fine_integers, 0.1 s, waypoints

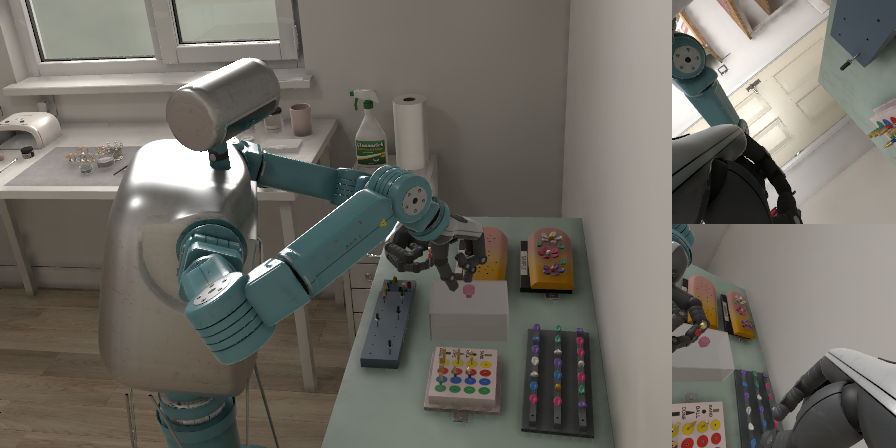R 513 -361 237, 6 2 -100, 88 46 6, 5, tips 15 33 124, 16 61 126, 6 44 74. L 491 -231 189, 46 -88 -11, 89 46 0, 0, tips 18 -39 106, 20 -51 107, 7 -43 65. Base. Camera 282 -1392 879, 4 89 -45, 99 -9 -9
51311,-36131,23734,16056,26566,732,482,1493,3261,12443,1580,6134,12551,631,4352,7382,49138,-23084,18905,9073,14944,-8078,0,1786,-3910,10605,1954,-5140,10750,662,-4350,6496,0,0,0

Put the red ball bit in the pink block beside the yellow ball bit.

48874,-31301,25454,16057,26608,762,458,1500,3246,12462,1565,6139,12575,628,4355,7396,49130,-23079,18905,9065,14980,-8068,75,1777,-4141,10496,1998,-4853,10599,658,-4351,6485,37,-76,1
